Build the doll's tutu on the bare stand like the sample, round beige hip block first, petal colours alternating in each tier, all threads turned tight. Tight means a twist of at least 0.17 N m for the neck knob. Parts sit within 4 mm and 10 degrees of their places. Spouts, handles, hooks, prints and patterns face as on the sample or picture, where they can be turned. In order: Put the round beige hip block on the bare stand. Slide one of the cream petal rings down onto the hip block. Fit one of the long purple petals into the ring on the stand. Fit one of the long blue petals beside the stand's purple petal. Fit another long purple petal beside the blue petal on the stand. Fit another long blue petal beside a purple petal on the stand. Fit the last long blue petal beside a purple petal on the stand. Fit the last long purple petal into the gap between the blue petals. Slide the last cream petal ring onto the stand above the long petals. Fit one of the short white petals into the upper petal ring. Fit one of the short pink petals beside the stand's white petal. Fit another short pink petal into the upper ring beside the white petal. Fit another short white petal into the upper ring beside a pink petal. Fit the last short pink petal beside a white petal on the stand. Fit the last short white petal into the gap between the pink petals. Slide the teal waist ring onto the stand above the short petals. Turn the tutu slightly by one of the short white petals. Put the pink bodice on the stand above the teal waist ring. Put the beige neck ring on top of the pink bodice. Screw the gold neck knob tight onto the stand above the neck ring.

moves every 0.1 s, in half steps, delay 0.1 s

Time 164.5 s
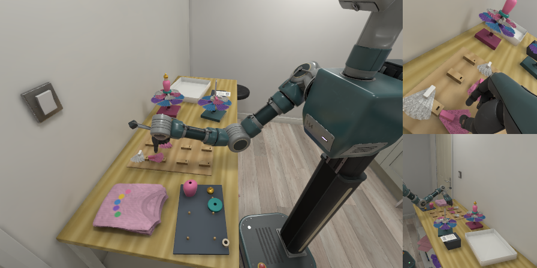C537 R453640406479598500497500600008t515530624i516563625m507543574r491540566l479539559e542618399

R493510493502500503500i499501500e492494506
R481522487503500505500e488488511
R475530486503500505500e485484503
R476528487501500504500e487486495
R482526488
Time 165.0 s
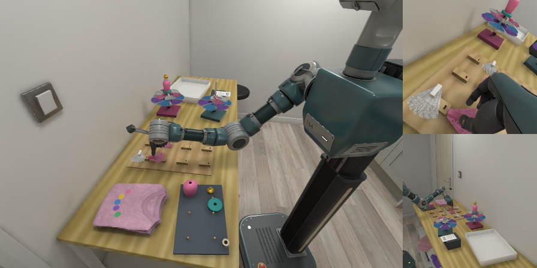C537 R449644404477597502497498600009t515530624i515564625m507543574r491540566l479539559e540616400

R489522495501500502500
R497520500
R502516499
hold
hold
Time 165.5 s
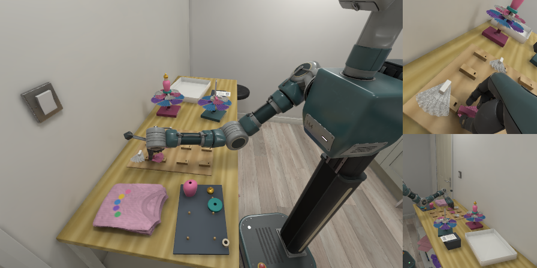C537 R446650403476597502497497600008t515530624i515564625m507543574r491540566l479539559e539615398

hold
hold
R502500499
Rt500505500
hold
Rt500505500
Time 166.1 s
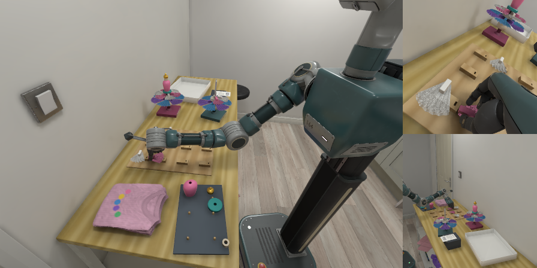C537 R446650403476597502497497600007t515531625i515564625m507543574r491540566l479539559e539615398

hold
Rt500505499i501494499
Rt501509497i502489497m500500497r499500498l500500498
Rt501513495i502487496r499500497l501500497
Rm500500497
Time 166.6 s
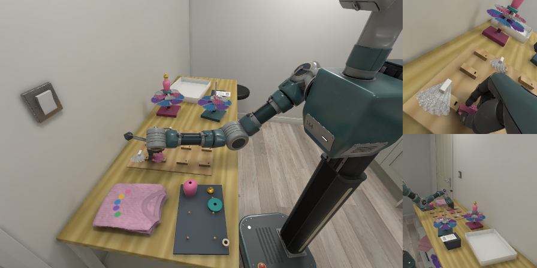C537 R446650403476597502497497600003t516534624i516561625m507543573r490540565l478539558e539615398

R502490499m500500497r500500497l501501497
R503472498m500500497r500500497
R504450517t500507498i501493498m500500497l500500498
R509432548t500503500i501496499m500500497r500501497l500500498
R514432583501496502500t500501500i500498499m500500497l500500498
